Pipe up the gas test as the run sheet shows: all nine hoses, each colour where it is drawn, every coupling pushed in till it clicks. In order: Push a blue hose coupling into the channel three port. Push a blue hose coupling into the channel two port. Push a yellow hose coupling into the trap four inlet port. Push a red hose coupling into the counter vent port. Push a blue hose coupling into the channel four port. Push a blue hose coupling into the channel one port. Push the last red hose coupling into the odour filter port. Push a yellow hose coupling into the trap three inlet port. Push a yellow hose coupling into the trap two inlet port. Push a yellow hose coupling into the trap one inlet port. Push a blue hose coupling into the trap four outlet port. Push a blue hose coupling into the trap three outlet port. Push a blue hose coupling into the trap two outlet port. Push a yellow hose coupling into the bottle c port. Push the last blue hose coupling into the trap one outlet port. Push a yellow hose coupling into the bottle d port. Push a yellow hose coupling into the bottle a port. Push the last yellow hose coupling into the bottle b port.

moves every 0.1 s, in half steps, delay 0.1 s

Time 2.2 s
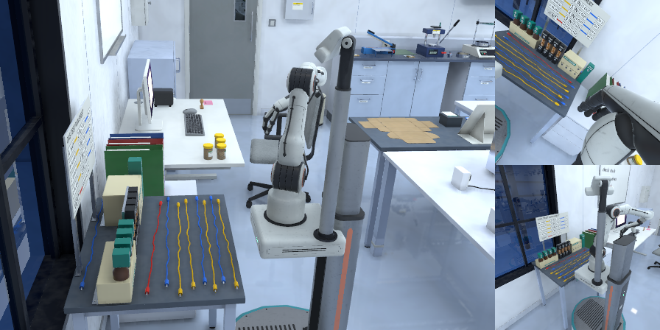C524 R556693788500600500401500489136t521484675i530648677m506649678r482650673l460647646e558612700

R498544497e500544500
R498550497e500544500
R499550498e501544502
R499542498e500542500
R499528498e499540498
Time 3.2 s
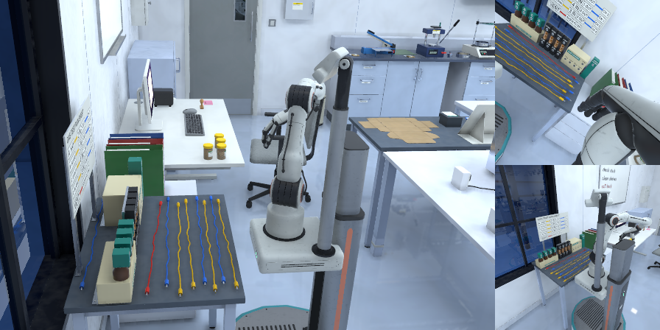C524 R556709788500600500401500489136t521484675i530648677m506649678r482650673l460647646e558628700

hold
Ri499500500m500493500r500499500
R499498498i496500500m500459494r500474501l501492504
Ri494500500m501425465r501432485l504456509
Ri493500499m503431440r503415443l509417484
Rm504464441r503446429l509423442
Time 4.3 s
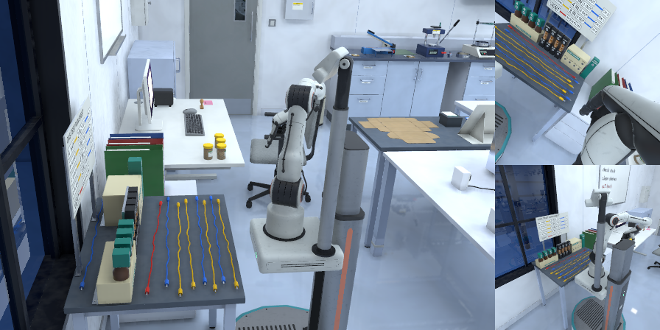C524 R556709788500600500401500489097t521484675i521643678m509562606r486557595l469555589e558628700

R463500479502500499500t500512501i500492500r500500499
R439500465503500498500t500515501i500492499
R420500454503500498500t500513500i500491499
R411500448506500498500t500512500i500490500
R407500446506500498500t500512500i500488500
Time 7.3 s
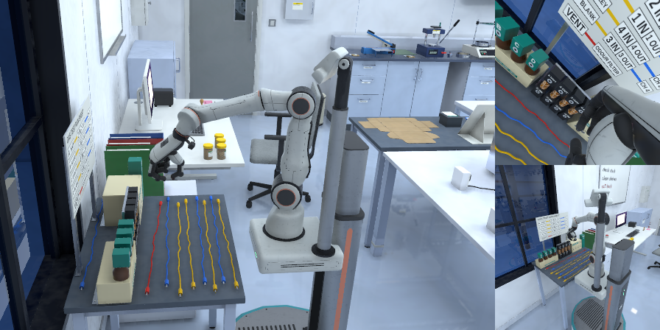C524 R432714690514596523402517490006t525547655i525586656m509562606r486557594l470556585e556624671

R449504407504498499500
R452504407
R452504405502498499500
R455504405503498498500
R460504405
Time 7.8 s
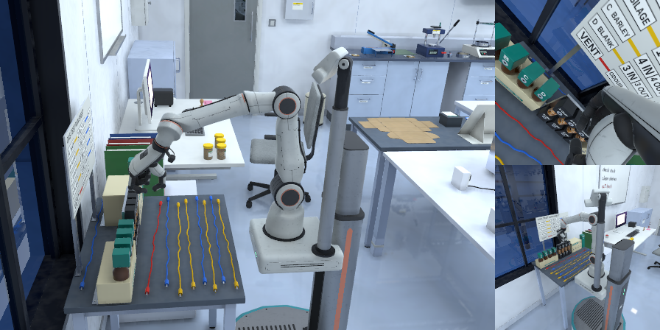C524 R418715664516595527402519489006t525547655i525586656m509562606r486557594l470556585e541624671

R461502404503498501500
R463502402503498501500
R465504401502498499500
R467504402502498499500
R467502402502500499500
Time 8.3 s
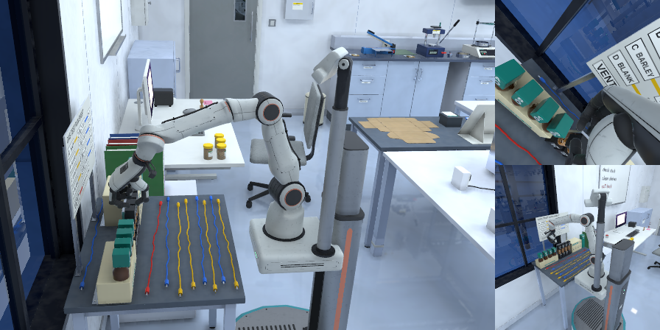C524 R407716637517593531403521489006t525547655i525586656m509562606r486557594l470556585e525627663

R467502402502500499500
R467504402503498498500
R466504400504498499500
R464510404503498501500
R461520411502498499500
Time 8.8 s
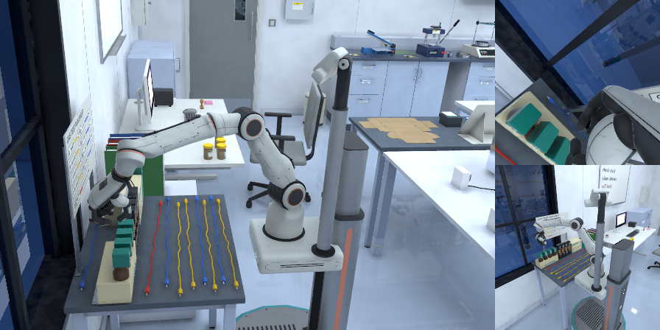C524 R397718610519592535403524490006t525547655i525586656m509562606r486557594l470556585e508637648

R453540428
R448562446500498500500
R447578473
R447586496
R448590508
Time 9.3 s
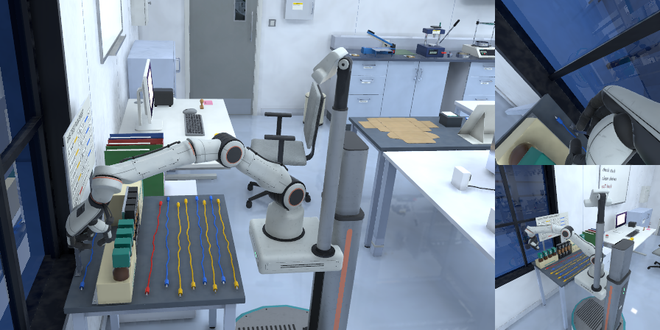C524 R384733594520591537404526489006t525547655i525586656m509562606r486557594l470556585e492657634

R448592512
R452590514499500503500
R455586522
R465576535
R477560546
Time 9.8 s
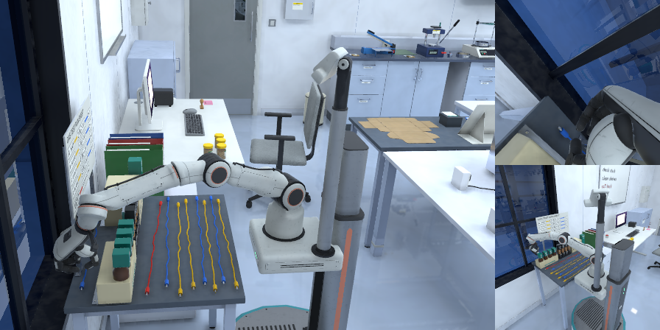C524 R371758598520590538404526489006t525547655i525586656m509562606r486557594l470556585e480674632

R486542545
R492532539
R498516523
R499502510
hold
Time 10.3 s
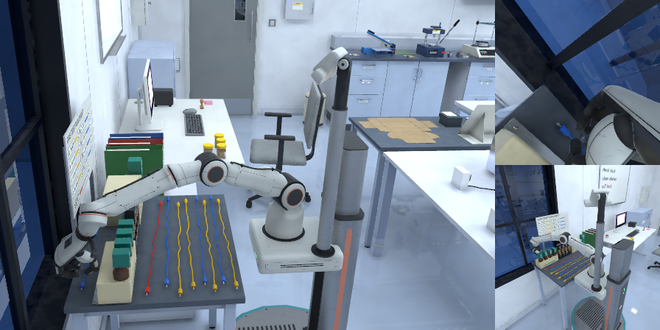C524 R369768606520591537404525489006t525547655i525586656m509562606r486557594l470556585e478675635

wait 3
R502496503
R503496505
hold
R502496503
hold
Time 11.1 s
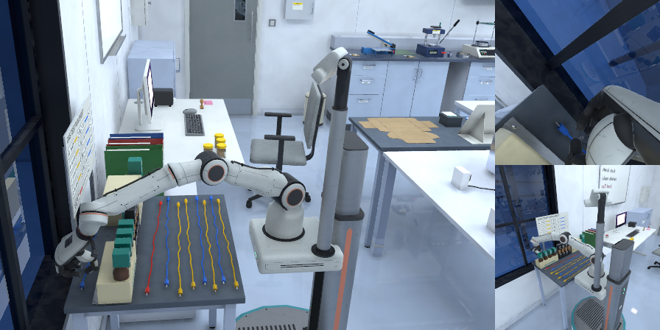C524 R368767606519591537404525489006t525547655i525586656m509562606r486557594l470556585e478674636

hold
R499518503
R498538504
R498548504
R498540504498500501500
R499532503
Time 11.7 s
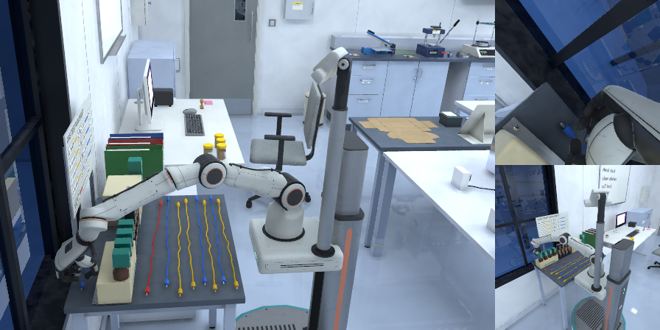C524 R368774607519591537404525489006t525547655i525586656m509562606r486557594l470556585e477678635

R501524502
R503512501i500500501
R506510501
Ri499502503
Ri499503503
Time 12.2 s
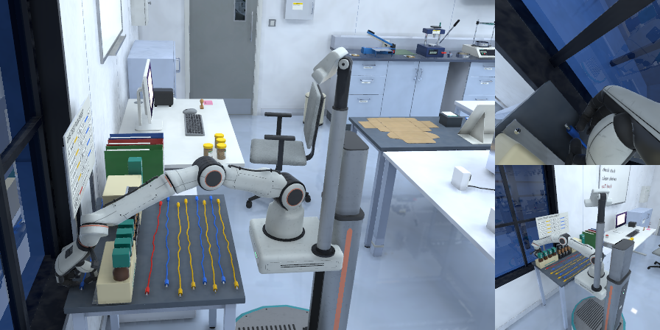C524 R367778607518591536404524489005t525547654i526584655m509562606r486557594l470556585e476679635

Rt500503500i500501502
Rt500505500i500497502
Rt500505500
Rt500504500i500497501
Rt500498500i500497501
Rt501506496i501494497m500500498r500500498l500500498
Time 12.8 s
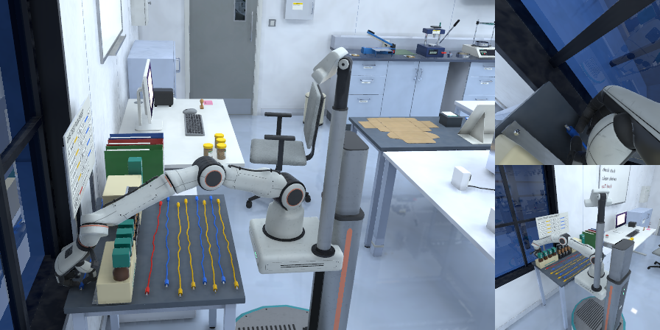C524 R367778607518592536403523489000t524552655i526581656m509562605r486557594l470556585e476679635

Rt502516492i503487493m500499495r500500496l501500496
Rt503524488i504481489r500500496l501501496
R507508500m500500495r500500496l501501496
R507506488501500502500t503524487i504480489m500500495r500500496l501501496
R506502477499500506500m500500496r500501496
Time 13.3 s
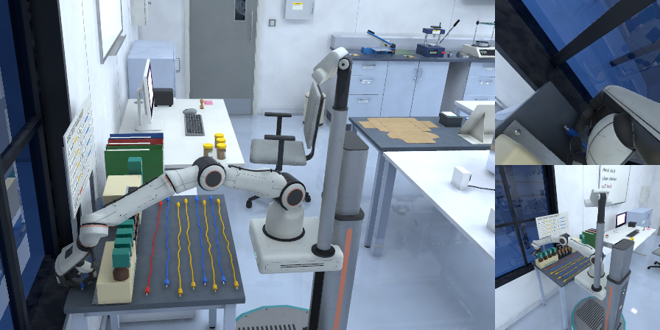C524 R367778606518592536403523489000t524551655i526579655m509562599r486557588l470557579e476680635

R505500468498500508500m500500496r500501496l500501497
R504500466499500510500m500500496r500501496l500501497
R504500462500498512500i504480487m500500496r500501496l500501497
R504500462500498512500m500501496l500501497
R502502466499500510500r499502498
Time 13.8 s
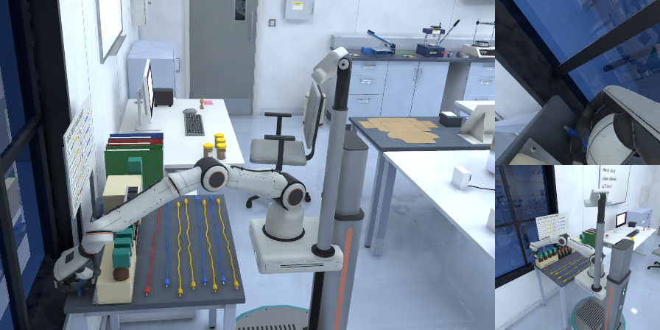C524 R367778597509593535402514488000t524553655i527580656m509562592r486558582l469558574e478679631

R501504473498500508500i503479487m500502498
R504504483499500506500
Rr500502499
hold
hold
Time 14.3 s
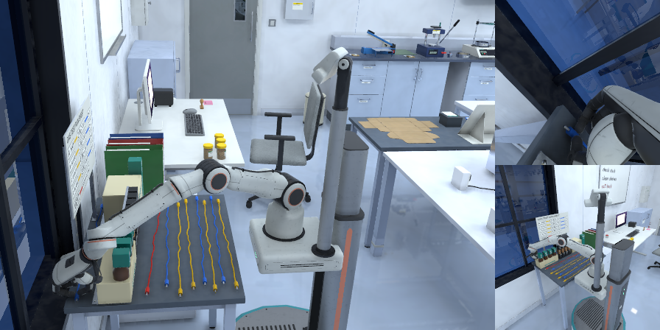C524 R366778592505594535401509488000t524553655i526580656m509564589r486561580l469559573e480679629

R504504502t503517491i503484491
Rt501506497i501494497
Rt500499500i499500500r500499500
Rt500498500i499501500
Rt500498500i500503500
Rt500497500i500503500
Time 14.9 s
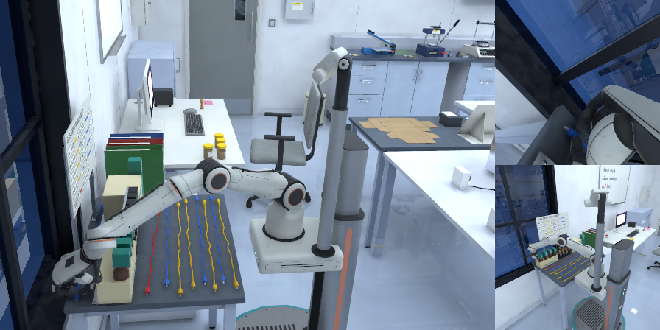C524 R366778592505594535401509488000t524551654i526580656m509564589r486560580l469559573e480679629

Rt500496500i499505500
Ri499505501
Rt500499500
Ri500503501
hold
R502500503493500500500i500503501
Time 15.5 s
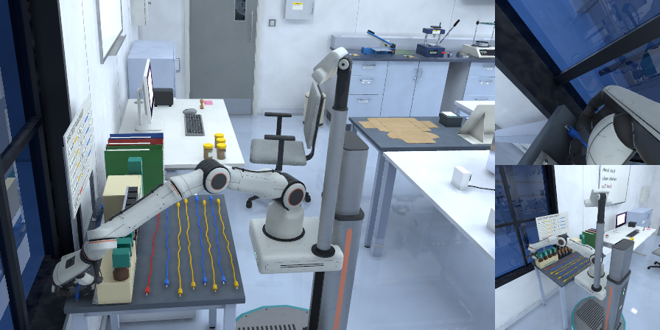C524 R367779592505594535401509488006t524547654i526585656m509564589r486560580l469559573e480679629

R501500504487502499500i500502502
R501500504479502497500
R501502504471502495500
R502502506468504495500
R502502506466504496500
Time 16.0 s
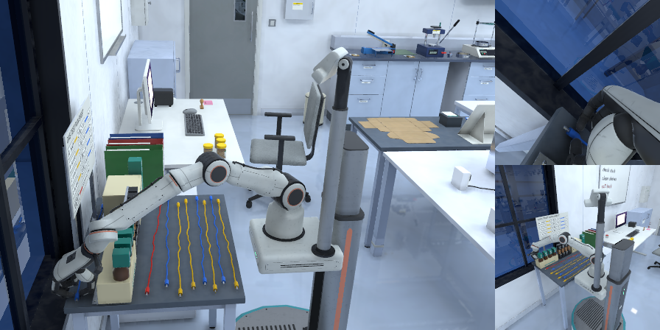C524 R366779591507598518401509488006t524547654i526586656m509564589r486560580l469559573e480674633

R503504505465502494500l499500500
R503504505465502494500
R503502505466504496500r500501500
R502502506469504496500i499501501l501500500
R502502506475502495500
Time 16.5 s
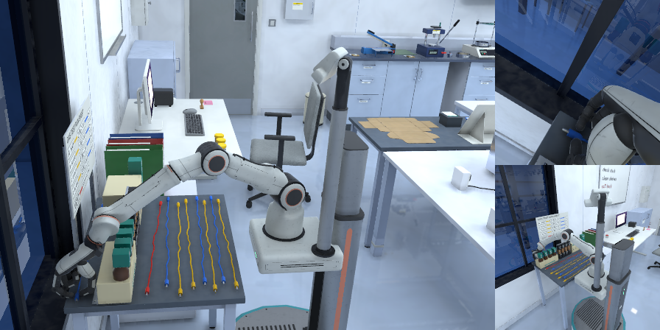C524 R367779590510599487401509488007t524547654i526586656m509564589r486561580l468559572e479668641

R501502504483502496500i499500501
R502502503490502499500
hold
Ri500501501
hold
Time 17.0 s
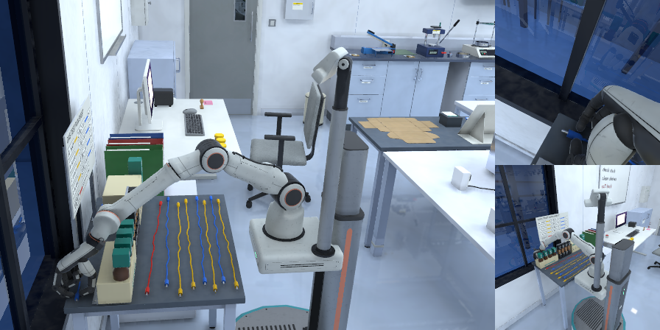C524 R367779590511597477401509488006t524547654i525585657m509564589r486561580l468559572e478667645

Rt501503500i500498501m500498516r500496514l502496512
Rt501505500i501495500
hold
Rt500504500i500495500
Rt500503498i500496498r500500499l500501500
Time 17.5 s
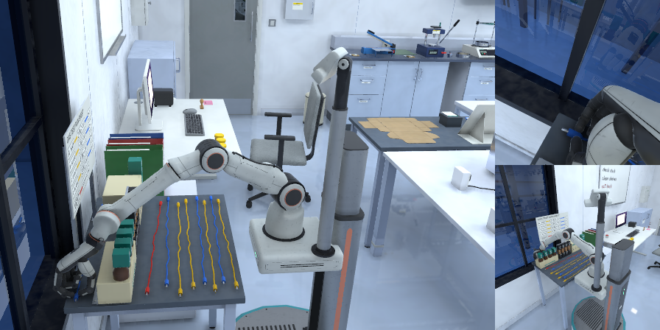C524 R367779590511597476401509488000t524551655i526581657m509562605r486557594l470555584e478667645

Rt502511494i502489494m500500496r500500496l500501497
Rt503520489i504481488r500500496l501500496
Rt503521488i504481488m500500495r500500496l501501496
R501496502t503522489i504480489m500500495r500500496l501501496
R501482502t502520491i503481490m500500496r500500496
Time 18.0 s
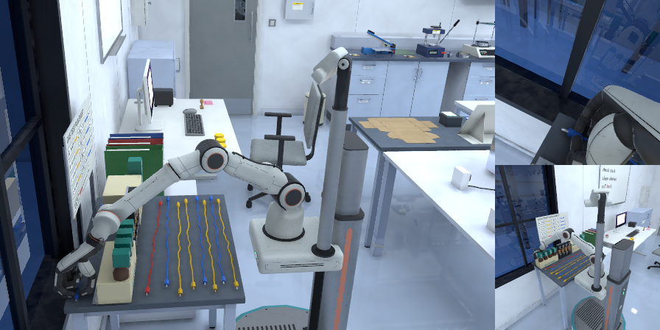C524 R367780590511597477401509488000t525553653i527579655m509562601r486557589l470556580e478667645

R503464501t503520490i504481489m500500496r500501496l500501497
R506442491503500501500t503518491i504483490m500500496r499501496l500501497
R510426479507498503500t503514493i503486492m500500496r499501496l500501497
R517414463510498505500t502513493i503487492m500500496r500501496l500501497
R520410454514498507500t502516492i503485491m500501496l500501497
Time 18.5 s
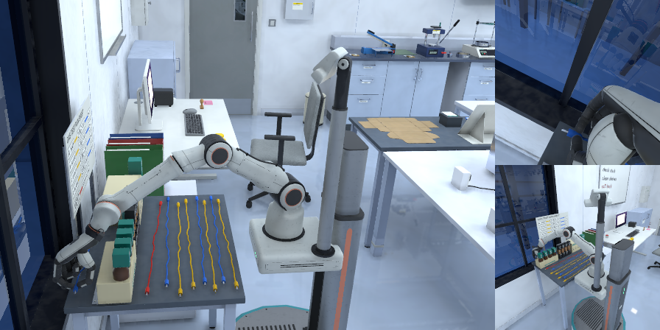C524 R368767587510597479401508488000t524553654i526579656m509562593r486558582l470558574e482662645

R522404450517500508500t503518490i503483489r500502498l500501498
R522404450516500506500t503520489i504481488m500502498r499502499
R522402453513498508500t503521488i504480487r499502499
R520402458510498508500r499502499
R521402463507500507500
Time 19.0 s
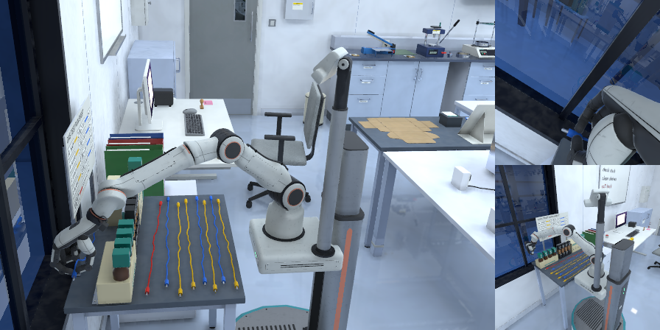C524 R373742574503600492401502488000t525553654i527579656m509564589r486560579l469559572e491654639

R520398465504500509500
R519396471502500511500
R516398477499500510500
R516398480495498510500
R516396485492498510500
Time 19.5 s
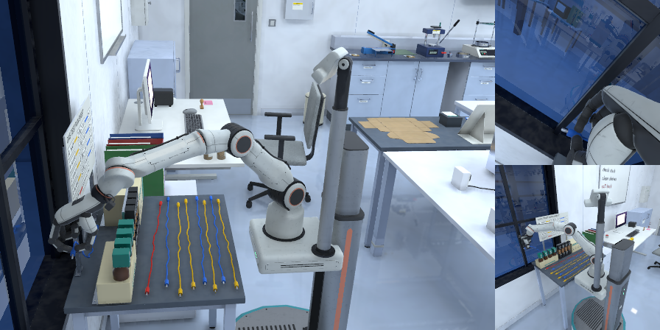C524 R377715566493600493401492489000t525553654i528579656m509564589r485561579l469559572e499648637

R516394487492498510500t502517491i502483490
R514394489490498511500t502513494i501487493m500501498r500501498l500501499
R515394490490500511500t502509496i501491495
R516396492490500511500m500500499r500501499
R516396492492500513500m500499501
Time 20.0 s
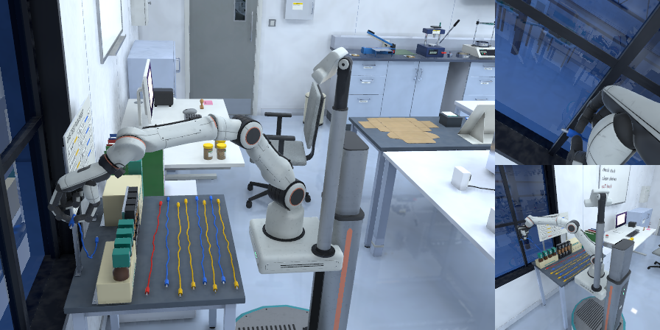C524 R380689562484598486402482489000t525553654i526579656m509565587r486562578l468560571e506642640

R515394493491502515500t502510495i502490495r500500501l501499501
R514394496492502517500
R515394497492502517500m500500501
R517396501492504517500t501512494i501489494
R517396504493506519500
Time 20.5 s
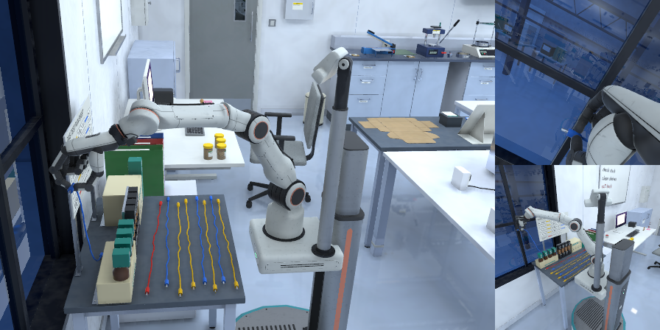C524 R383658559468592478406466493000t525552654i527579656m509564588r486562579l469559572e512637642

R517398504494506520500i502489494
R517394504495506522500t502514493i503487493
R515396505495506522500t502516492i503485491
R515394505495506522500t503518490i503483489
R515400505497506521500t503516492i503485491
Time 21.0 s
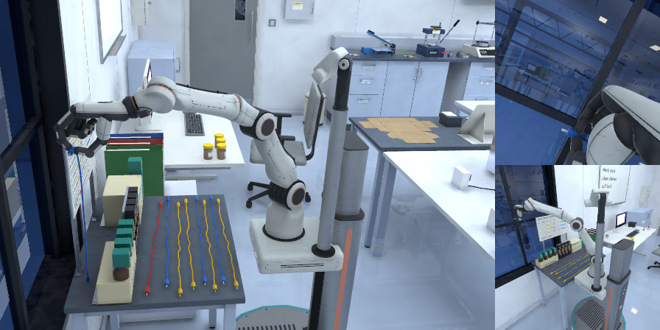C524 R386629559450583476414448500000t525553654i526579656m509564589r486562579l469559572e517635643

R515408505497506521500t502518490i502483489
R512428504498506518500t502520489i500481488
R509448503499504513500t503521488i501480487
R504474502
Rt503520489i502481488
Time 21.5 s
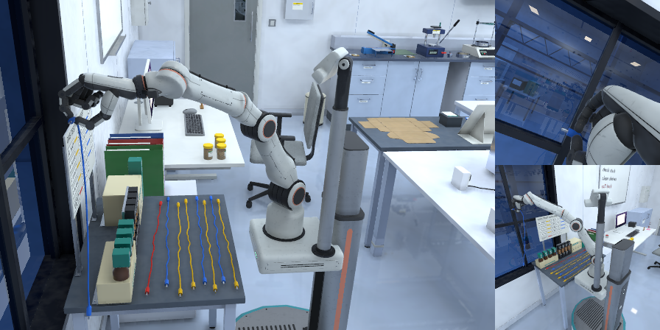C524 R388610560437575477423437505000t525553654i528579656m509564589r486562579l469559572e518636640

Rt503516492i502485492m500500499r499501499l500501499
Rt502511494i501489494m500501498r499501498
Rt502509496i500491496
Rm500500501r500499500l501499500
Rl501499501
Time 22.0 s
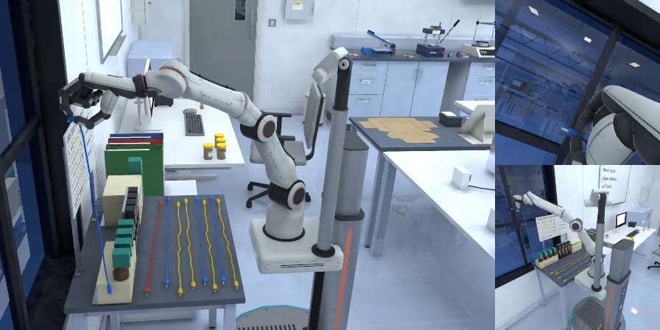C524 R387609559437574477423436505000t525552654i526579656m509565587r485562578l468560571e518636640

hold
hold
hold
hold
hold
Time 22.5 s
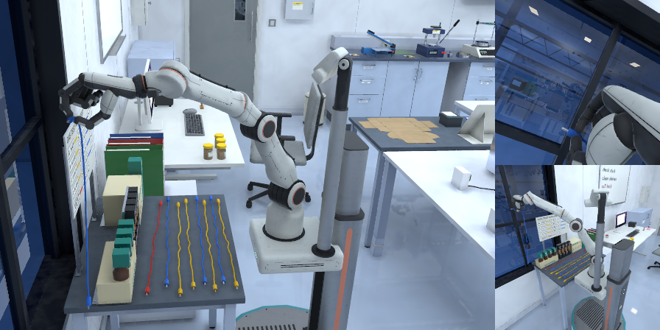C524 R387610559437574477423436505000t525552655i526579656m509565588r485561578l468560571e518636640

hold
hold
hold
hold
hold
